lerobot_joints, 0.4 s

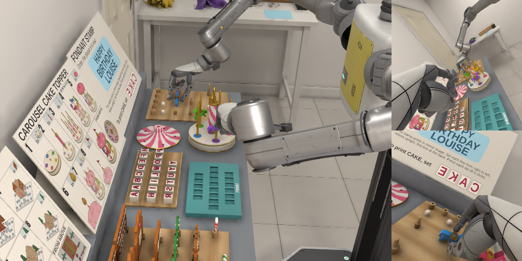R joints 76 74 -99 103 -154 27 -83, 659 -309 938, 22 21 -95, 97 0 23, 12, tips 15 31 134, 17 71 136, 7 47 80, -10 44 71. L joints 89 101 -111 115 -12 42 82, 489 299 1138, 9 -33 -94, -25 91 -34, 0, tips 27 -85 102, 31 -119 131, 5 -44 70, -10 -41 63. Torso joints 787. Base. Camera 560 1314 1768, 1 -86 -51, -100 -3 3
{"right_j1.pos": 76.4, "right_j2.pos": 74.1, "right_j3.pos": -98.9, "right_j4.pos": 103.4, "right_j5.pos": -153.6, "right_j6.pos": 27.2, "right_j7.pos": -82.7, "right_grip.pos": 11, "right_thumb_x.pos": 15.3, "right_thumb_y.pos": 31.0, "right_thumb_z.pos": 134.5, "right_index_x.pos": 16.7, "right_index_y.pos": 70.8, "right_index_z.pos": 136.0, "right_middle_x.pos": 6.6, "right_middle_y.pos": 46.7, "right_middle_z.pos": 79.9, "right_ring_x.pos": -10.4, "right_ring_y.pos": 43.9, "right_ring_z.pos": 70.9, "left_j1.pos": 88.8, "left_j2.pos": 101.2, "left_j3.pos": -111.1, "left_j4.pos": 114.7, "left_j5.pos": -12.1, "left_j6.pos": 42.0, "left_j7.pos": 82.2, "left_grip.pos": 0, "left_thumb_x.pos": 27.2, "left_thumb_y.pos": -85.2, "left_thumb_z.pos": 102.2, "left_index_x.pos": 31.1, "left_index_y.pos": -118.8, "left_index_z.pos": 131.1, "left_middle_x.pos": 5.3, "left_middle_y.pos": -43.6, "left_middle_z.pos": 70.3, "left_ring_x.pos": -10.5, "left_ring_y.pos": -41.0, "left_ring_z.pos": 63.3, "t1.pos": 787.0, "forward.pos": 0.0, "left.pos": 0.0, "turn_left.pos": 0.0}

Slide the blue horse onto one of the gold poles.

{"right_j1.pos": 76.1, "right_j2.pos": 74.2, "right_j3.pos": -98.3, "right_j4.pos": 103.5, "right_j5.pos": -153.1, "right_j6.pos": 27.3, "right_j7.pos": -83.4, "right_grip.pos": 2, "right_thumb_x.pos": 16.3, "right_thumb_y.pos": 37.0, "right_thumb_z.pos": 134.5, "right_index_x.pos": 16.7, "right_index_y.pos": 63.8, "right_index_z.pos": 136.0, "right_middle_x.pos": 6.2, "right_middle_y.pos": 47.0, "right_middle_z.pos": 79.4, "right_ring_x.pos": -10.4, "right_ring_y.pos": 43.9, "right_ring_z.pos": 71.0, "left_j1.pos": 89.0, "left_j2.pos": 101.3, "left_j3.pos": -111.1, "left_j4.pos": 114.6, "left_j5.pos": -12.3, "left_j6.pos": 42.1, "left_j7.pos": 82.6, "left_grip.pos": 0, "left_thumb_x.pos": 27.3, "left_thumb_y.pos": -85.0, "left_thumb_z.pos": 102.5, "left_index_x.pos": 31.1, "left_index_y.pos": -118.7, "left_index_z.pos": 131.2, "left_middle_x.pos": 5.5, "left_middle_y.pos": -43.5, "left_middle_z.pos": 69.8, "left_ring_x.pos": -10.5, "left_ring_y.pos": -41.0, "left_ring_z.pos": 63.3, "t1.pos": 785.2, "forward.pos": 0.0, "left.pos": 0.1, "turn_left.pos": 0.0}
